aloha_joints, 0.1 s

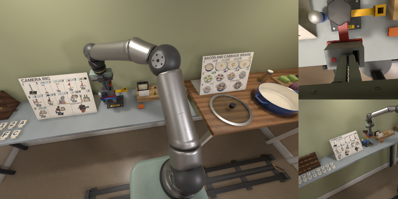R joints -2 42 51 78 -33 75 54, 543 309 248, 1 0 -100, -2 -100 0, 3. Torso joints 533. Base. Camera 8 137 720, 64 -11 -76, -17 -99 0
[-0.027, 0.727, 0.885, 1.357, -0.570, 1.306, 0.942, 0.03, 0.533, 0.000, 0.000, 0.000]

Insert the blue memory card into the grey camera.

[-0.027, 0.728, 0.884, 1.359, -0.571, 1.304, 0.943, 0.11, 0.533, 0.000, 0.000, 0.000]
